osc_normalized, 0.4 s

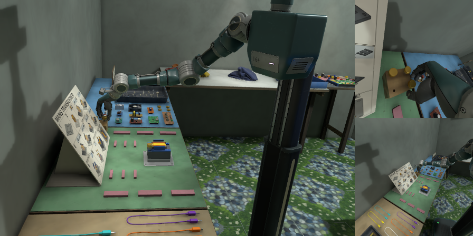R 497 -629 78, 0 0 -100, 42 -91 0, 35, tips 15 21 125, 23 72 125, 6 72 125, -10 40 66, -21 39 60. Base. Camera 897 803 644, -47 -81 -35, -88 48 7

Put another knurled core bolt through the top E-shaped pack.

[0.000, 0.000, 0.000, 0.000, 0.000, 0.000, 0.55, 0.000, 0.048, 0.001, 0.000, -0.033, 0.000, 0.000, -0.044, 0.001, 0.000, 0.000, 0.000, 0.000, 0.000, 0.000, 0.000, 0.000, 0.000]
